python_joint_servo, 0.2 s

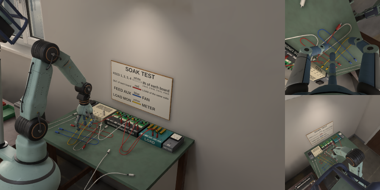R joints 1 6 132 0 33 -117, 327 -7 139, 0 0 -100, -44 90 0, 47, tips 0 -21 146, 47 27 147, -16 9 147. Torso joints 262. Base. Camera -759 -1156 1131, 74 50 -45, 58 -82 3
arm.servo_j([0.021, 0.111, 2.295, 0.006, 0.582, -2.047])
arm.gripper.move(0.047)
arm.move_thumb(0.000, -0.021, 0.146)
arm.move_index(0.047, 0.027, 0.147)
arm.move_middle(-0.016, 0.009, 0.147)
torso.move(0.262)
base.move(0.000, 0.000, 0.000)

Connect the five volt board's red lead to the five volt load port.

arm.servo_j([0.017, 0.170, 2.341, 0.007, 0.479, -2.333])
arm.gripper.move(0.046)
arm.move_index(0.047, 0.028, 0.147)
arm.move_middle(-0.017, 0.010, 0.147)
